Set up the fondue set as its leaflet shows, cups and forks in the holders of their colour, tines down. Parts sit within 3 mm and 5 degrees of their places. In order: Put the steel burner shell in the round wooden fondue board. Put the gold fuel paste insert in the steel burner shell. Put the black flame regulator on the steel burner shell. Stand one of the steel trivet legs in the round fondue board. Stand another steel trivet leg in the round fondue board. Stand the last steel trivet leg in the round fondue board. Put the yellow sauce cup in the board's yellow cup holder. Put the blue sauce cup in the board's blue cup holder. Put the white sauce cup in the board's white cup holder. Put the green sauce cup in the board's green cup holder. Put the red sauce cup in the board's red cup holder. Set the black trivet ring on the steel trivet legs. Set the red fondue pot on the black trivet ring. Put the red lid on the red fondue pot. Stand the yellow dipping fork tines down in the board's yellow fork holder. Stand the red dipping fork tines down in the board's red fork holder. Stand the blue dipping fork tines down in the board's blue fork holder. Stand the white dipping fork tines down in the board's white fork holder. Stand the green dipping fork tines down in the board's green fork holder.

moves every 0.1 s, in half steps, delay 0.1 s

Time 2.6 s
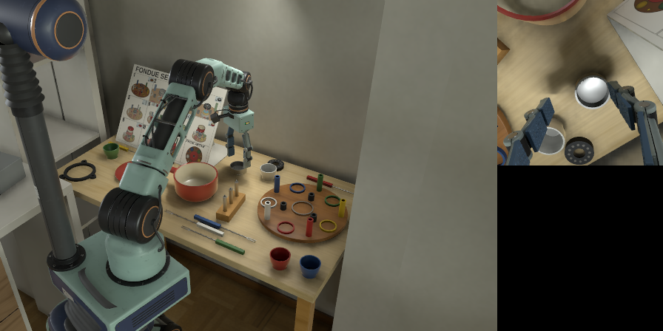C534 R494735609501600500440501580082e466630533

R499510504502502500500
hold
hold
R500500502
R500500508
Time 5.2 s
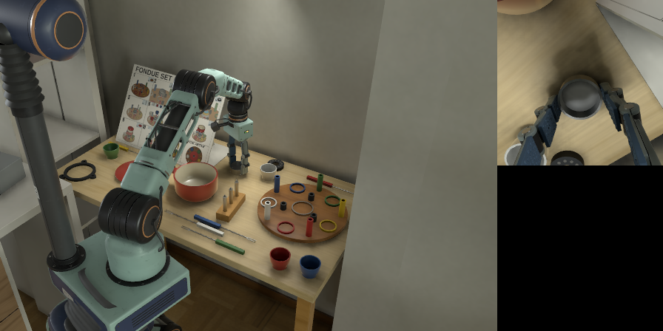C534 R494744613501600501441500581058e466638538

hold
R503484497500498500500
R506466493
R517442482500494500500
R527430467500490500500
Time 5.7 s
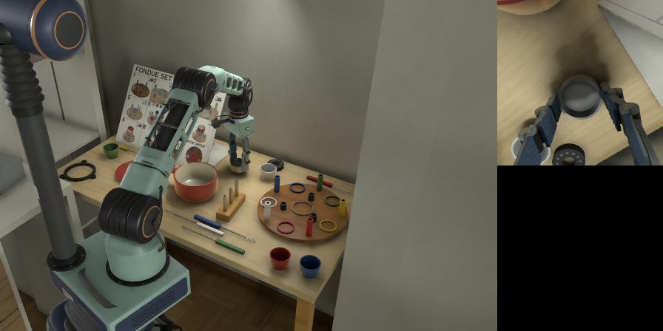C534 R496737612501600501439500579058e467633535

R541426452500490500500
R549432442498488500500
R556444433498488501500
R561454429498488501500
R566466424498488500500
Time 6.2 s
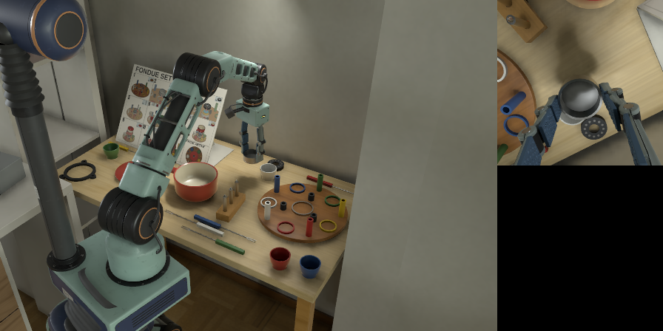C534 R509720596501600501431500572058e471620522

R567478422498488500500
R567488422498488500500
R567496420500490500500
R567508422500490500500
R567516422498488500500
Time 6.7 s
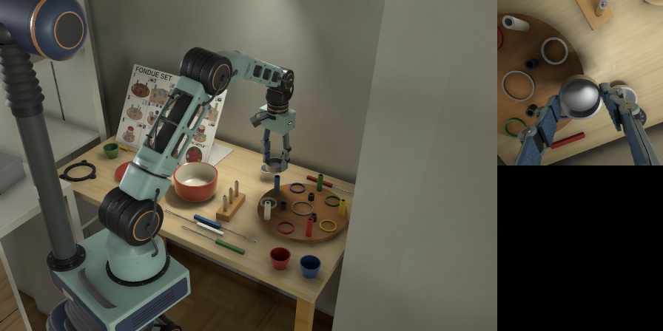C534 R527718574501600501423500564058e478613509

R564530425498488500500
R561540429498488500500
R555552437498488500500
R544560449500490498500
R529552466500494498500
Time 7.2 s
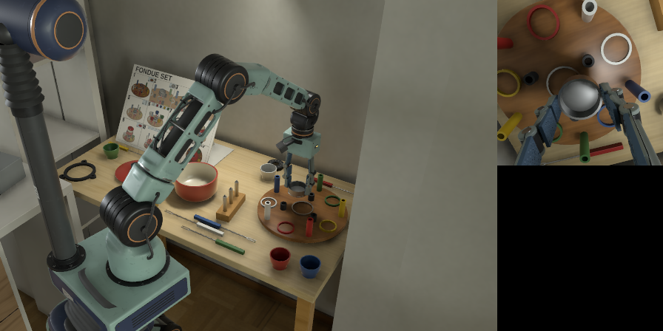C534 R543730556501600500416500555058e487616503

R517536482
R508518494
hold
hold
hold
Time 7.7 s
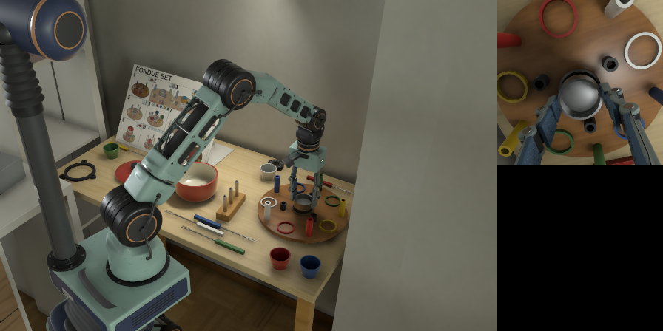C534 R545735554501600500416501554058e490618503

R499504498507500496500
R497510495515500491500
R497510495512500493500
R498508500
R500506500
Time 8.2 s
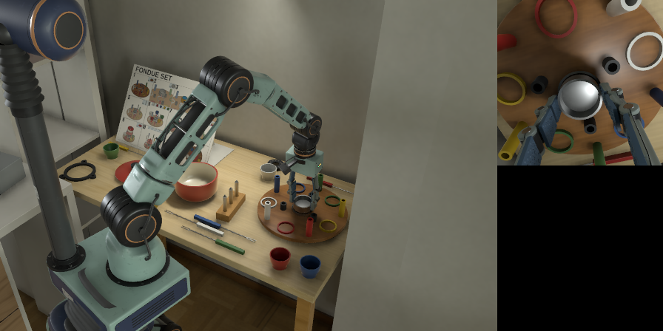C534 R544737553506600507416501554058e488615500

R500504500
R499504498
R499506498
R500504500495500503500
R501504502490500506500
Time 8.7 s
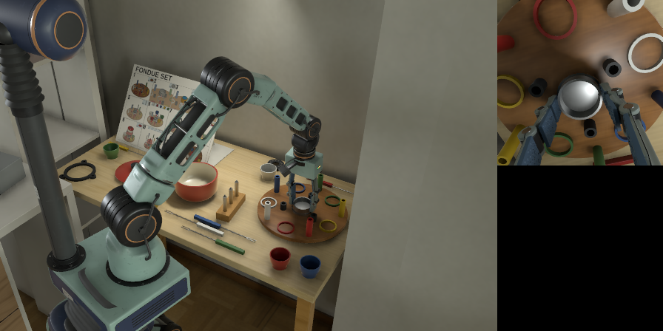C534 R544738553505600506416501554058e489616501

R501506502490500506500
R501506502493500504500
R501504502
hold
hold
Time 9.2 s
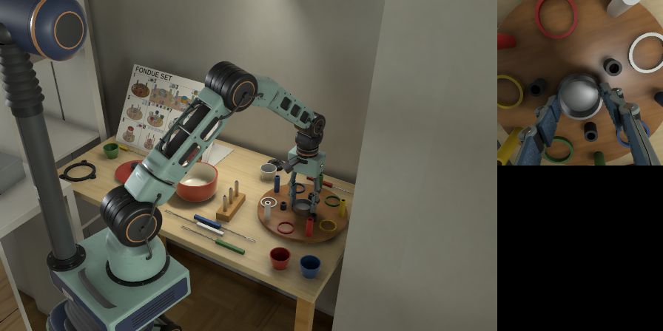C534 R545739554501600500416501554058e491620504

R500502500500500500510
hold
hold
hold
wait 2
R500482500
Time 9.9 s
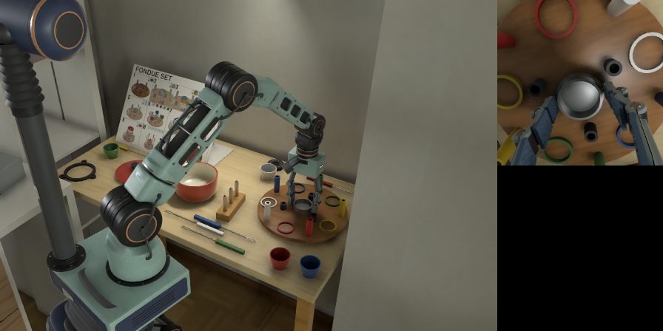C534 R545739554501600500416501554068e491620504

R500462500
R500436500
R500422500
R500430500
R500452500
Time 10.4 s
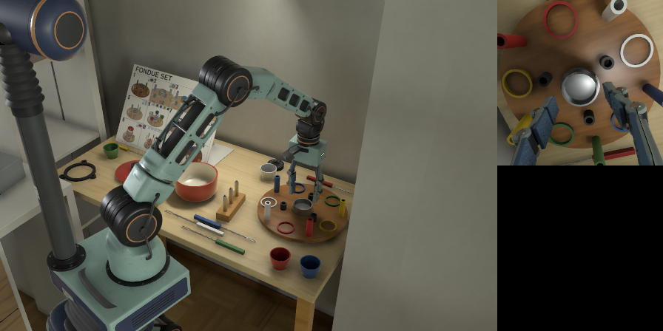C534 R545725554502600501416501554068e486613501

R500478500
hold
R500500500
hold
hold
B500504500
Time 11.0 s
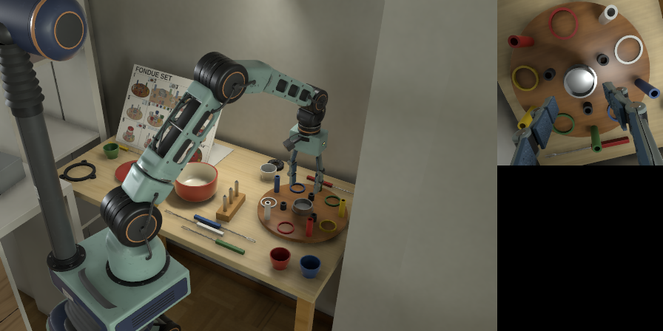C534 R544721554501600500416501554068e485612500

B501511500
B502518500
B502524500
R500500500 B502529500
B503532500
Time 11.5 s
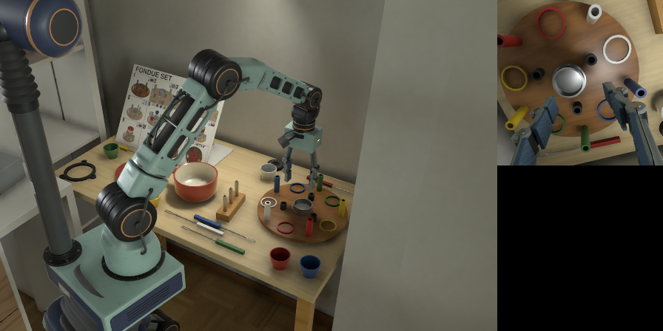C534 R539721560501600501416501554068e479613508

B503533500
B503532500
B502529500
B502524500
B502519500
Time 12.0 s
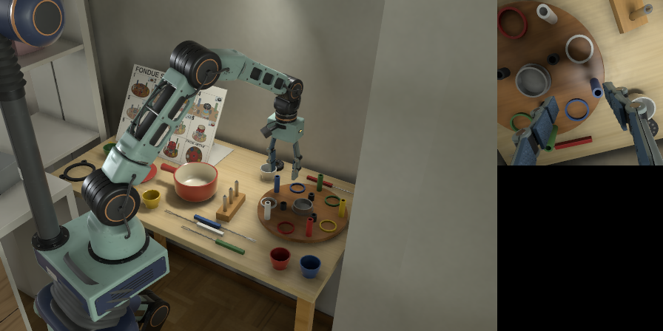C534 R528721573501600500416501554068e468613520

B501511500
hold
hold
hold
hold
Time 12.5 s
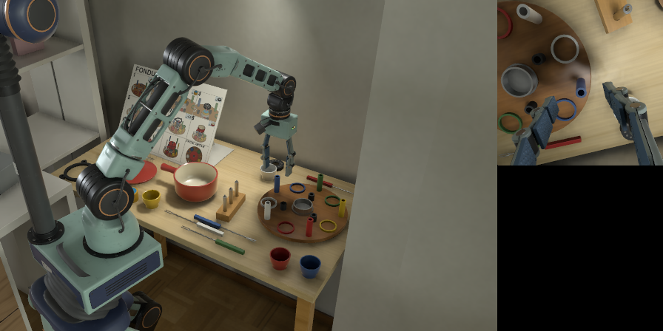C534 R525721576501600500416501554068e466612522

hold
R498498500
R485494501500496500500
R467486500500490500500
R439482497500480500500
R416480498500474500500
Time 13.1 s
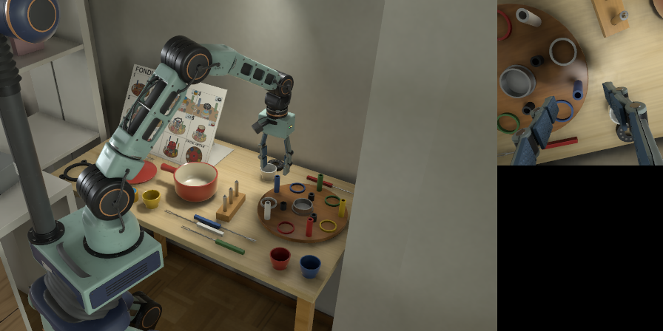C534 R520719576501600501413501550068e461608520

R400482498500472500500
R393486498498470501500
R389490497498468501500
R391494498500468502500
R393498498500468502500
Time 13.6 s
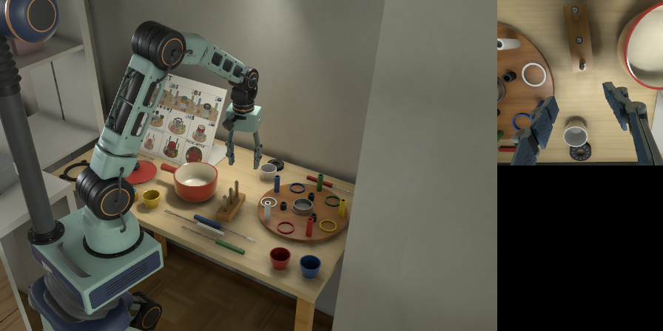C534 R492715575502600501403501523068e446598513

R394500496500470502503
R391502498500470502500
R394504496500470502500
R391508498500468502500
R389510497500468502500
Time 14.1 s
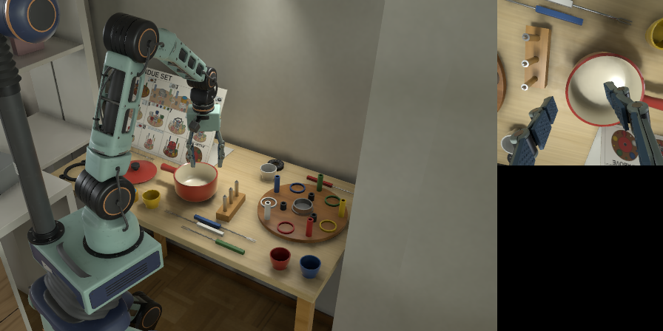C534 R463716574501600501400501494071e434593508

R393512498498468501500
R391516498500468502500
R393520498500470502500
R394522496500470502500
R396528497500468502500
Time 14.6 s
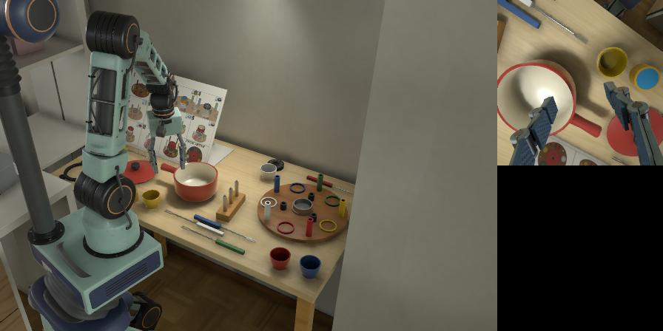C534 R434720573501600501406501465071e427592508

R400536498500468502500
R406544497500470502500
R418546498501474502500
R439542497501484502500
R465532500500494500500
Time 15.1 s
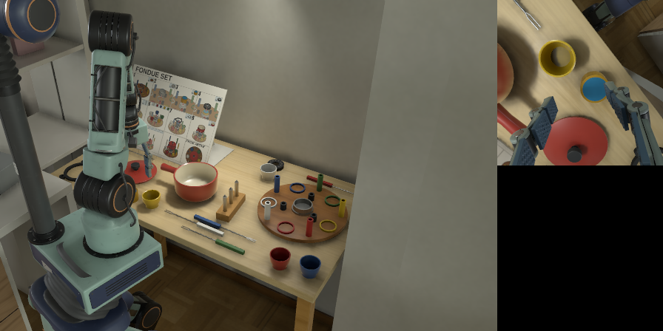C534 R409730572500600501419501442071e425595517

R485518501500498500500
R496504501
hold
hold
R500516498
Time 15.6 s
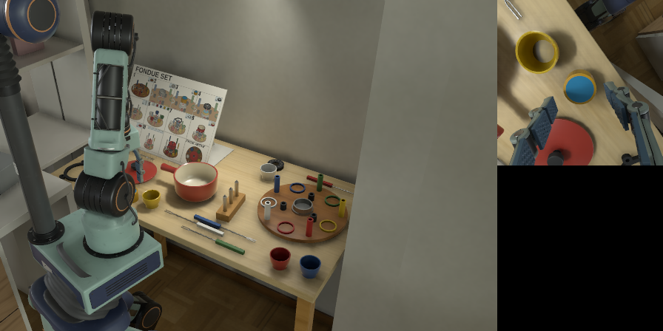C534 R406734572500600501419501441071e425596520

R501532496
R501538496
R500530498
R500518498
hold
